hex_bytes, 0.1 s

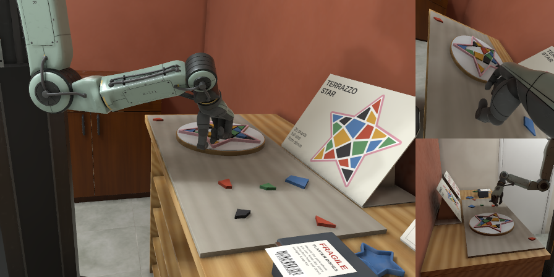R 30 341 887, -1 100 2, 46 -1 89, 16, tips 22 31 129, 23 81 131, 8 52 89, -13 49 79. Base. Camera 409, 2 34 94, 100 -7 0

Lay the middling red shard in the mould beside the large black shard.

6ED73281D7FC8009AFDC3800800800800800800800800800800800800800800800
